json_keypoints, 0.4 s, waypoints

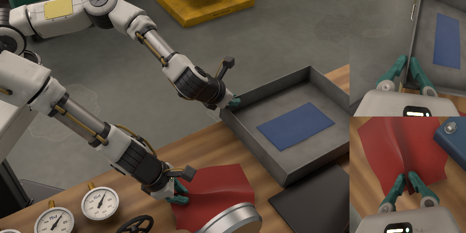R 613 -64 17, 55 16 -82, 27 -96 0, 4. L 680 248 51, 52 53 -67, 71 -70 0, 3. Camera 710 -485 757, -18 65 -73, 96 26 0
{"right": {"points": [547.1, -82.5, 115.3, 609.7, -52.2, 16.8, 616.1, -75.1, 16.8]}, "left": {"points": [617.4, 184.6, 131.6, 688.2, 239.9, 51.2, 671.6, 256.3, 51.2]}}

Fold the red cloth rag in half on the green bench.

{"right": {"points": [538.4, -73.7, 114.3, 601.2, -44.0, 15.9, 606.8, -63.2, 15.7]}, "left": {"points": [617.4, 184.6, 131.4, 687.1, 240.9, 51.0, 672.9, 254.9, 51.0]}}
